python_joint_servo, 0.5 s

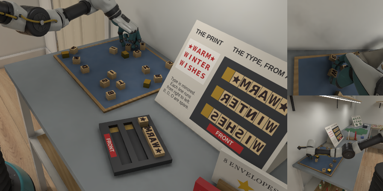R joints 53 16 41 -24 -77 70, 610 -496 35, 0 0 -100, 20 -98 0, 29, tips 15 25 125, 24 69 126, 7 69 126, -10 40 66, -22 39 59. Torso joints 312. Base. Camera -462 -930 635, 76 25 -60, 35 -93 6
arm.servo_j([0.928, 0.285, 0.711, -0.419, -1.343, 1.218])
arm.gripper.move(0.029)
arm.move_thumb(0.015, 0.025, 0.125)
arm.move_index(0.024, 0.069, 0.126)
arm.move_middle(0.007, 0.069, 0.126)
arm.move_ring(-0.010, 0.040, 0.066)
arm.move_little(-0.022, 0.039, 0.059)
torso.move(0.312)
base.move(0.000, 0.000, 0.000)

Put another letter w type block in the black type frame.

arm.servo_j([0.925, 0.285, 0.714, -0.419, -1.344, 1.218])
arm.gripper.move(0.004)
arm.move_thumb(0.015, 0.032, 0.125)
arm.move_index(0.024, 0.059, 0.126)
arm.move_middle(0.007, 0.061, 0.126)
base.move(0.000, 0.000, 0.001)
